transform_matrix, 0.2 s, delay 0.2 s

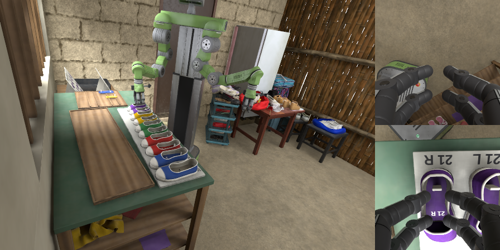R 398 -179 844, -5 4 -100, 64 77 0, 17, tips 19 -16 146, 18 18 146, -18 15 146, -18 -15 146. L 200 564 930, 0 0 -100, 96 27 0, 12, tips 18 15 147, 18 -14 147, -18 -14 147, -18 14 147. Base. Camera 1630 598 1420, -86 -27 -44, -36 92 13
right matrix: -0.768 0.639 -0.045 0.398 0.637 0.769 0.041 -0.179 0.061 0.003 -0.998 0.844; gripper: 0.017; thumb: 0.019 -0.016 0.146; index: 0.018 0.018 0.146; middle: -0.018 0.015 0.146; ring: -0.018 -0.015 0.146
left matrix: -0.267 0.964 -0.002 0.200 0.964 0.267 0.004 0.564 0.005 -0.001 -1.000 0.930; gripper: 0.012; thumb: 0.018 0.015 0.147; index: 0.018 -0.014 0.147; middle: -0.018 -0.014 0.147; ring: -0.018 0.014 0.147
base: 0.000 0.000 0.000

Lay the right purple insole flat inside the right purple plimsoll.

right matrix: -0.768 0.639 -0.033 0.400 0.638 0.769 0.032 -0.183 0.046 0.003 -0.999 0.871; gripper: 0.021; thumb: 0.019 -0.019 0.147; index: 0.018 0.019 0.147; middle: -0.018 0.019 0.146; ring: -0.018 -0.019 0.146
left matrix: -0.267 0.964 -0.001 0.200 0.964 0.267 0.005 0.564 0.005 0.000 -1.000 0.930; gripper: 0.013; middle: -0.018 -0.015 0.147; ring: -0.018 0.015 0.147
